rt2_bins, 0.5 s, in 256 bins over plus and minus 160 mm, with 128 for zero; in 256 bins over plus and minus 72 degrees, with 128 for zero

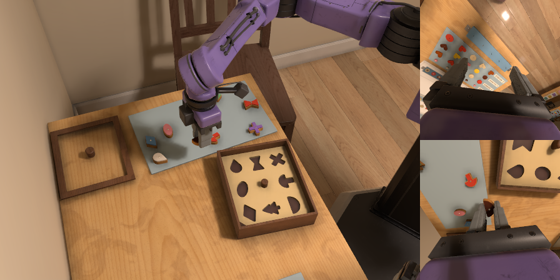R 436 -521 897, 0 0 -100, 45 89 0, 21. L 581 5 1028, 0 0 -100, 0 100 0, 94. Base. Camera 921 -141 1694, -49 -36 -80, -59 80 0

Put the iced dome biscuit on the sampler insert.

0 125 217 128 128 128 185 212 128 128 128 128 128 128 0 128 128 128
